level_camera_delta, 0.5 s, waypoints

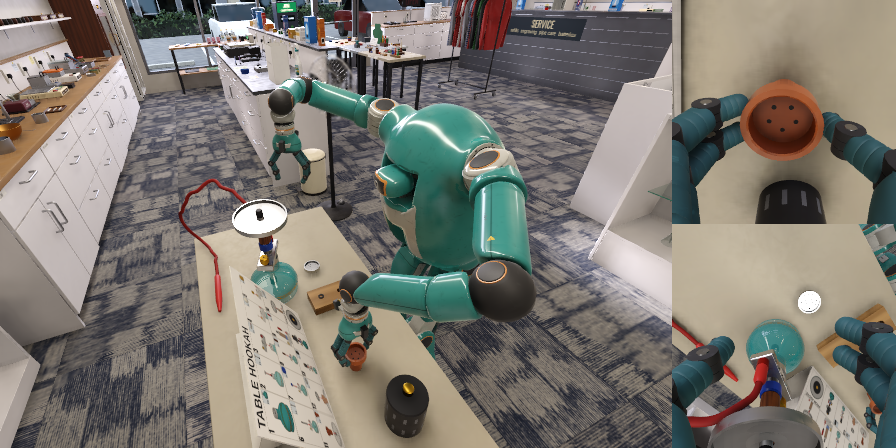R -166 475 941, -1 100 -1, 97 0 -23, 73, tips 0 -46 146, 12 44 147, -12 45 147. L 20 756 489, -1 100 -2, 84 2 55, 50, tips 0 33 145, 12 -33 146, -12 -34 146. Base. Camera 818, -2 58 81, 100 4 0

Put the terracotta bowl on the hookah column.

R500500500500500500501t500500500i500500500m500500500 L498478502500500500484t500462484i500531490m500532490 B500500500
